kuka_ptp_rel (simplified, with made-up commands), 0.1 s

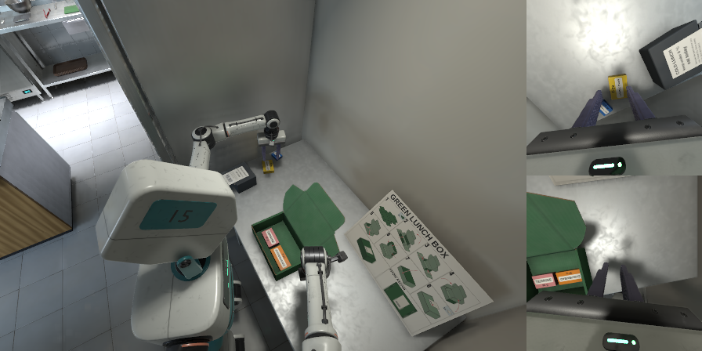R joints 122 15 -114 105 112 -69 80, 417 -30 151, 11 0 -99, 0 -100 0, 29. L joints 111 90 -107 84 86 -95 85, 361 617 109, -3 6 -100, -100 -2 3, 57. Torso joints 400. Base. Camera 255 -254 1066, 4 62 -78, 99 -12 -4

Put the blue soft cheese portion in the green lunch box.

L: PTP_REL {A1 0.07, A2 -4.00, A3 -3.18, A4 -8.42, A5 1.44, A6 2.28, A7 2.51}
L: GRIP(55.3)
